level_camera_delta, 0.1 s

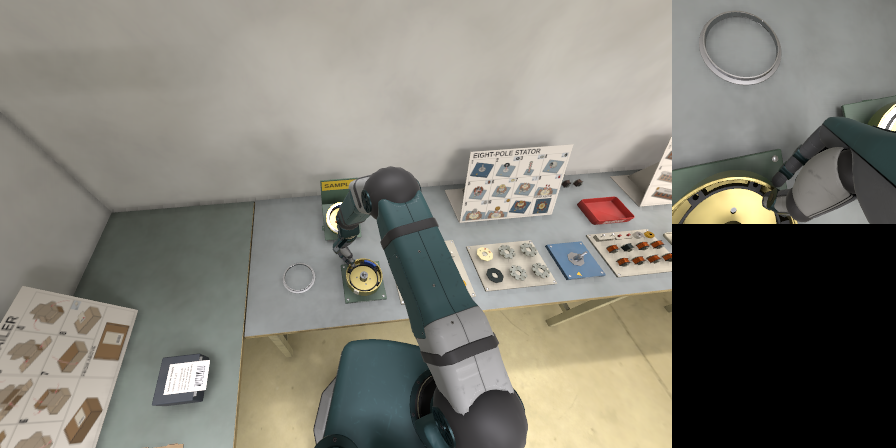R 53 897 453, 43 80 -43, -56 61 56, 1, tips 15 35 125, 16 57 126, 6 44 74. Base. Head 14 55. Camera 1758, 0 82 57, 100 0 0

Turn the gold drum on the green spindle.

R500500500500500500499t500503499i501494499m500499499 B500500500
